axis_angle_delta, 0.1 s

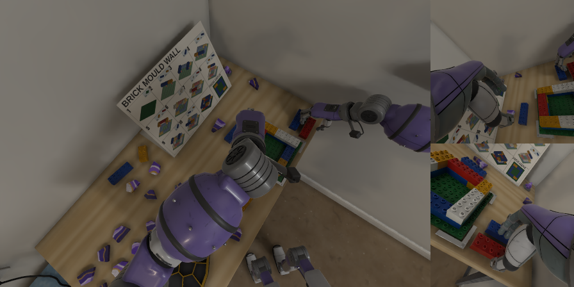R 616 -206 46, 0 0 -100, 76 65 0, 49, tips 15 15 124, 24 78 125, 7 79 125, -10 40 66. L 552 106 281, 17 -7 -98, -91 38 -18, 47, tips 15 -16 124, 24 -77 125, 6 -78 125, -10 -40 66. Base. Camera 372 239 769, 35 -7 -94, -26 -97 -2

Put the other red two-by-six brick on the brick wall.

right position: 0.0 0.0 0.1; rotation: -0.17 -0.82 -0.55 0.2; gripper: 4.9; thumb: 0.0 0.0 0.0; index: 0.0 0.0 0.0; middle: 0.0 0.0 0.0; ring: 0.0 0.0 0.0
left position: -0.7 6.1 1.0; rotation: -0.10 -0.26 0.96 8.1; thumb: 0.0 0.0 0.0; index: 0.0 -0.1 0.0; ring: 0.0 0.0 0.0
base: 0.0 0.0 0.0
